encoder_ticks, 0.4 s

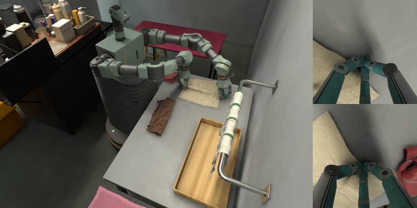R joints 100 -10 -103 83 -105 91 112, 418 153 796, 0 0 -100, -67 74 0, 1, tips 0 -14 145, 4 0 148, -7 0 147. L joints 94 21 -101 52 -116 90 18, 698 212 796, 21 5 -98, 96 20 21, 0, tips 0 6 147, 8 -2 147, -8 -4 147. Torso joints 209. Base. Camera 935 -808 1769, -43 53 -73, 81 59 -4
3189,1929,877,2993,850,3087,3319,1,0,-14,145,4,0,148,-7,0,147,3116,2282,895,2642,724,3068,2253,0,0,6,147,8,-2,147,-8,-4,147,209,0,0,2048

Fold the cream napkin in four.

3185,1927,873,2983,850,3087,3311,0,0,-12,144,-7,-4,142,4,-2,142,3111,2286,895,2652,723,3065,2260,0,0,4,145,1,-2,145,-5,-3,144,209,0,0,2048
